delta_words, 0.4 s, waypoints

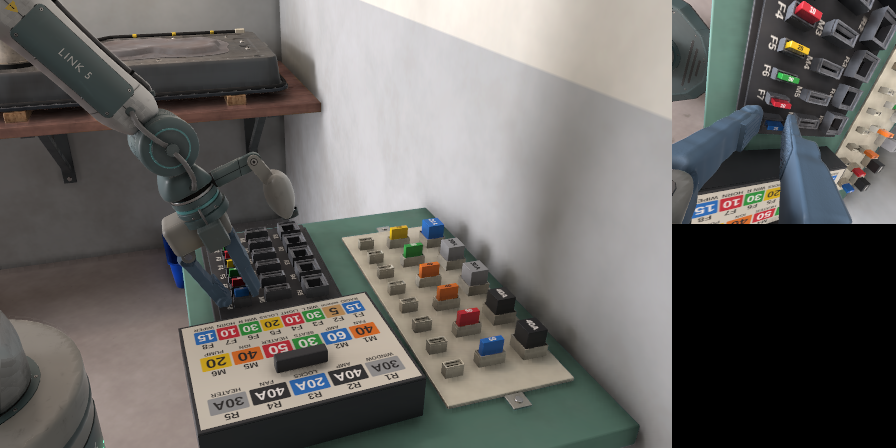R -128 483 730, 35 93 10, 89 -37 26, 28. Base. Camera 1336, 0 46 89, 100 0 0

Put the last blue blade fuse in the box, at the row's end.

R up 15 B500500500
